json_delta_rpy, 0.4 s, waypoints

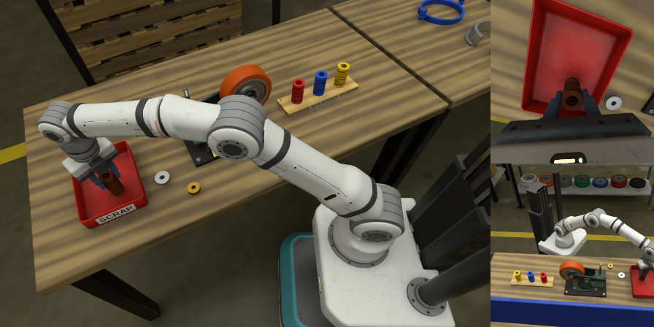R 733 -97 73, -1 -1 -100, -65 -76 1, 37. Base. Camera 320 321 741, 6 -57 -82, -100 -3 -6

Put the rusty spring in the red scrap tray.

{"arm": {"position": {"x": -0.5, "y": -0.1, "z": -8.0}, "rotation": {"roll": 0.1, "pitch": 0.1, "yaw": -0.2}, "grip": 0.25}, "base": {"forward": 0.7, "left": 0.0, "turn_left": 0.0}}
